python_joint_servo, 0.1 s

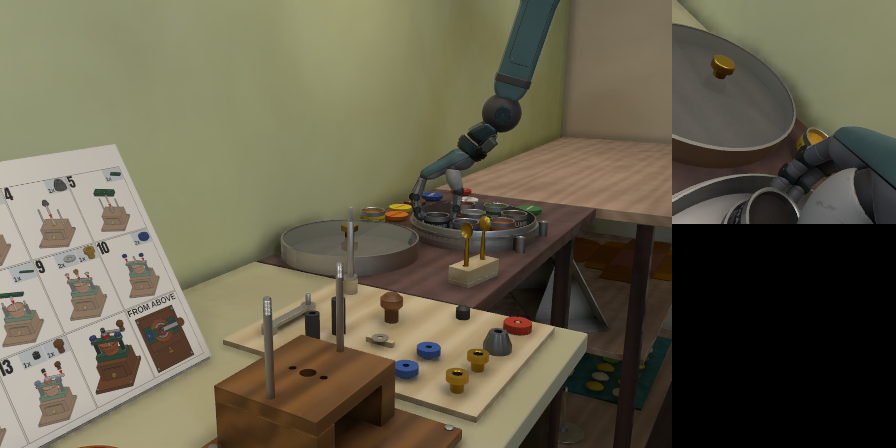R joints -18 67 98 -22 13, 602 200 911, -2 14 -99, 99 13 0, 46, tips 15 15 125, 24 76 126, 6 77 125. Torso joints 864. Base. Camera 160 1484 1250, 45 -86 -26, -89 -46 -1
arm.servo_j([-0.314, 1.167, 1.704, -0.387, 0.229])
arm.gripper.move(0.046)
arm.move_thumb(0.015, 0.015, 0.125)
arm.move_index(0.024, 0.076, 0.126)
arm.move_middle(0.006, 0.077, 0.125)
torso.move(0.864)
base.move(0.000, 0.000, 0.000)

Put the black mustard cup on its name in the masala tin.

arm.servo_j([-0.313, 1.169, 1.704, -0.389, 0.228])
arm.gripper.move(0.051)
arm.move_thumb(0.015, 0.012, 0.125)
arm.move_index(0.024, 0.080, 0.125)
arm.move_middle(0.006, 0.081, 0.125)
